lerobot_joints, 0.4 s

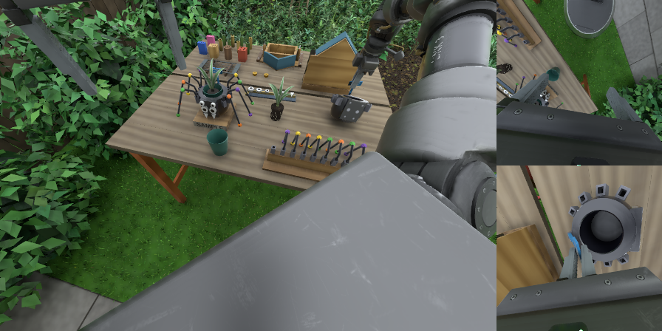R joints -50 129 -11 56 -31 51 -121, 461 -770 145, 5 -5 -100, -70 71 -7, 9. L joints 161 -4 -120 93 -42 68 -161, 386 -21 435, 0 0 -100, 0 100 0, 110. Torso joints 672. Base. Camera 109 -34 554, 46 -28 -84, -51 -86 0
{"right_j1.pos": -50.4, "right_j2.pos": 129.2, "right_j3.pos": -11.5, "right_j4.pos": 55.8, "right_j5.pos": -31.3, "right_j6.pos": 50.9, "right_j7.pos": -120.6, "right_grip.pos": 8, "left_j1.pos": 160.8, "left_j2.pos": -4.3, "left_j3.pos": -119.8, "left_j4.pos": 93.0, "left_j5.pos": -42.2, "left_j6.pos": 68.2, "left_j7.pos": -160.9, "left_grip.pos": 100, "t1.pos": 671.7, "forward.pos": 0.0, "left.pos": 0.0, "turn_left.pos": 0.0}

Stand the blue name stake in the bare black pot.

{"right_j1.pos": -53.0, "right_j2.pos": 129.2, "right_j3.pos": -11.8, "right_j4.pos": 53.1, "right_j5.pos": -31.0, "right_j6.pos": 56.1, "right_j7.pos": -120.6, "right_grip.pos": 0, "left_j1.pos": 160.9, "left_j2.pos": -4.6, "left_j3.pos": -119.9, "left_j4.pos": 92.6, "left_j5.pos": -42.3, "left_j6.pos": 68.5, "left_j7.pos": -161.0, "left_grip.pos": 100, "t1.pos": 671.0, "forward.pos": 0.0, "left.pos": 0.0, "turn_left.pos": 0.0}
